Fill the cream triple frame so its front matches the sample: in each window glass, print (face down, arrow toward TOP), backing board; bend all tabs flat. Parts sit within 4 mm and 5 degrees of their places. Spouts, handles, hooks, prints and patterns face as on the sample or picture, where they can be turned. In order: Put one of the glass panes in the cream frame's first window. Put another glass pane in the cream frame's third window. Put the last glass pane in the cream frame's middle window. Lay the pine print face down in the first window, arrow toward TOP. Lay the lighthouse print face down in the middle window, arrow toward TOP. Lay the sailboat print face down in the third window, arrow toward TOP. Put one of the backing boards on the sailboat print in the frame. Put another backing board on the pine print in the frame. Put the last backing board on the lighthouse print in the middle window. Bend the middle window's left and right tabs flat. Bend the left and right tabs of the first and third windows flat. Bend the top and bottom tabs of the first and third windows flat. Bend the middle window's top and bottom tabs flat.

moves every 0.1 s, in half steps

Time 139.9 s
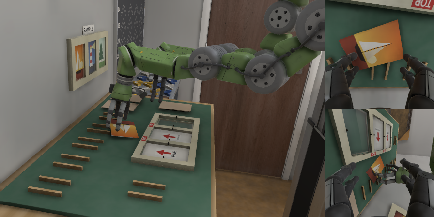C520 R495590537487552415492414449107t518439647i518561647m482561646r482439646e566549545 L461610498485599496487494401098t518559647i518444647m482444648r482556647e535542457

L508496500494538498500m500495499r500505499
L510496503494538498500t500507499
L510496503494540498500
L508496500494538498500
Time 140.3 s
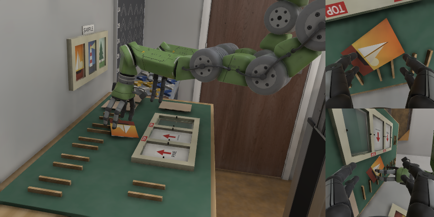C520 R495590537487552415492414449107t518439647i518561647m482561646r482439646e566549545 L463610499485599496459490409105t518561647i518439647m482440647r482560647e536543457

L508496500494538498500
L508496502494538498500
L508496502495538497500
L508496500495538497500
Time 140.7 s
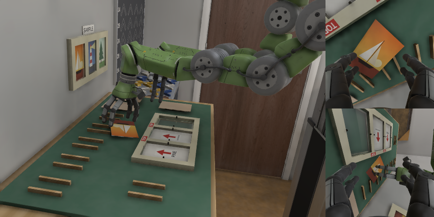C520 R496590537487552415492414449107t518439647i518561647m482561646r482439646e566549545 L464609500485599496435487425105t518561647i518439647m482440647r482561647e536543457

L508496500496538499500
L508496500496538499500
L508496500494538498500
L508496502494538498500
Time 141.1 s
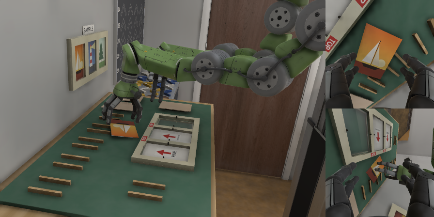C520 R496590537487552415492414449107t518439647i518561647m482561646r482439646e566549545 L465609500485599496416486447105t518561647i518439647m482440647r482561647e537544457

L508496502494538498500
L508496500496536499500
L506496500496530499500
L506498500498522499500
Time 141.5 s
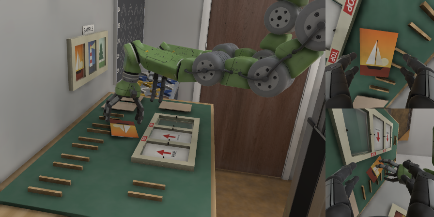C520 R495590537487552415492414449107t518439647i518561647m482561646r482439646e566549545 L466608501485599496406485471105t518561647i518439647m482440647r482561647e538545457

L504498499498514499500
L503498497498508499500
L503498497
hold
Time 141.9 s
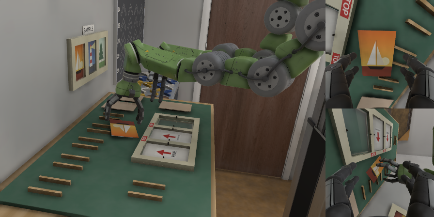C520 R495590537487552415492414449107t518439647i518561647m482561646r482439646e566549545 L466608501485599496404485478105t518561647i518439647m482440647r482561647e538546457

hold
Le500514500
hold
hold
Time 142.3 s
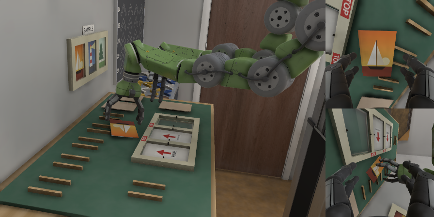C520 R496590537487552415492414449107t518439647i518561647m482561646r482439646e566549545 L467608501485599496404485478105t518561647i518439647m482440647r482561647e538547457

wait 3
L502504499
L502510499501502502500
L502518499
L503524497
